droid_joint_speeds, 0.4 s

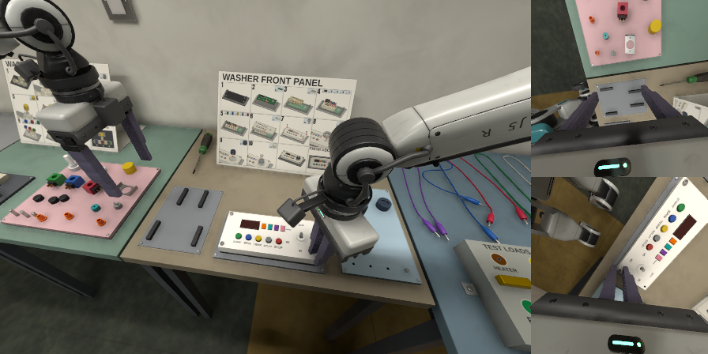R joints 121 25 -122 123 -73 61 155, 343 -94 48, 0 0 -100, 94 35 0, 14. L joints 126 53 -120 98 -70 87 -57, 462 306 148, 0 0 -100, 99 -10 0, 101. Torso joints 280. Base. Camera 151 4 452, 71 3 -70, 4 -100 0

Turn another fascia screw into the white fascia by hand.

[-0.15, 0.07, 0.16, 0.00, -0.09, 0.16, -1.98, 0.89, 0.00, 0.00, 0.00, 0.00, 0.00, 0.00, 0.00, 0.21, -0.001, 0.000, 0.000, 0.000]
